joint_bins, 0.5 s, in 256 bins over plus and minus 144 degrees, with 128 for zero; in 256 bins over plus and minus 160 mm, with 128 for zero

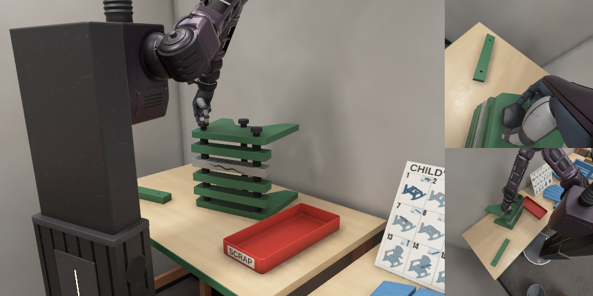R joints 128 3 -146 112 109 -13 25, 425 32 1047, -12 -22 -97, 50 83 -25, 27, tips 13 12 105, 13 67 105, 5 37 62, -8 34 55, -18 33 50. Torso joints 766. Base. Camera -636 -665 1290, 83 49 -26, 50 -87 -4

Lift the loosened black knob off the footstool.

118 136 144 134 94 95 191 87 128 128 128 128 128 128 128 128 128 128 128 128 128 128 128 129 128 128 128
